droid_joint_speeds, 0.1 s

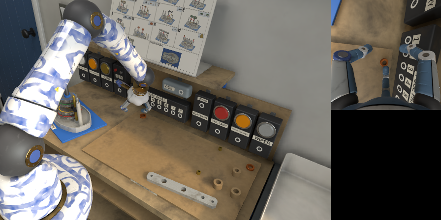R joints -12 45 -12 98 73 35 -39, 631 140 72, 34 45 -83, 92 -34 19, 69, tips 0 -43 145, 37 22 146, -37 21 145. Torso joints 580. Base. Camera -122 -467 685, 72 43 -55, 54 -84 7

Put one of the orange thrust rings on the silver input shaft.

[0.02, 0.15, 0.07, -0.10, 0.08, -0.07, -0.08, 0.51, 0.000, 0.000, 0.000, 0.000, 0.000, 0.000, 0.000, 0.000, 0.000, 0.000, 0.000, 0.000, 0.00]
